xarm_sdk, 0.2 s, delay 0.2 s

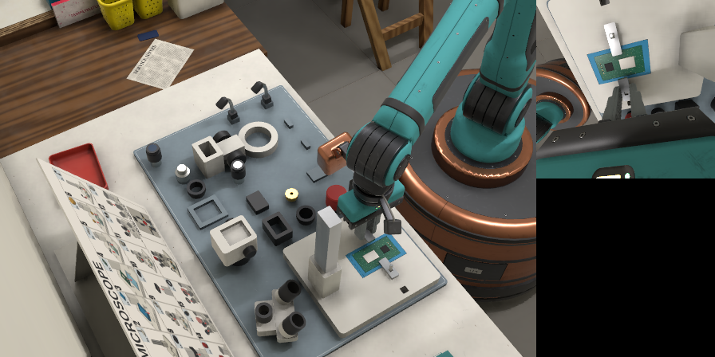R 655 226 63, 0 0 -100, 100 -1 0, 15. Camera 1164 743 1183, -30 -51 -80, -85 53 -2
arm.set_servo_cartesian([655.5, 226.4, 63.1, -179.9, 0.0, 89.3])
arm.set_gripper_position(115)

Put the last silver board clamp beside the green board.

arm.set_servo_cartesian([656.2, 225.6, 58.2, -180.0, 0.0, 89.3])
arm.set_gripper_position(0)
